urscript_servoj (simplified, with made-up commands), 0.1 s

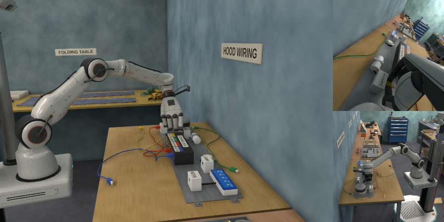R joints -22 45 64 -70 109 98, 715 105 20, 13 -5 -99, -23 -97 2, 2, tips 22 49 154, 25 82 157, 9 64 89, -14 61 80, -31 59 73. Torso joints 411. Base. Camera 251 -1172 483, 29 93 -24, 95 -30 -2
servoj([-0.3780, 0.7897, 1.1089, -1.2180, 1.9086, 1.7101])
rq_move(251)
set_thumb([0.022, 0.049, 0.154])
set_index([0.025, 0.082, 0.157])
set_middle([0.009, 0.064, 0.089])
set_ring([-0.014, 0.061, 0.080])
set_little([-0.031, 0.059, 0.073])
set_torso([0.411])
set_base([0.000, 0.000, 0.0000])

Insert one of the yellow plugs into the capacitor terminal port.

servoj([-0.3746, 0.7958, 1.0985, -1.2210, 1.9031, 1.6982])
rq_move(255)
set_thumb([0.027, 0.067, 0.145])
set_index([0.030, 0.064, 0.147])
set_ring([-0.014, 0.060, 0.080])
set_little([-0.030, 0.059, 0.074])
set_base([0.000, 0.000, -0.0002])
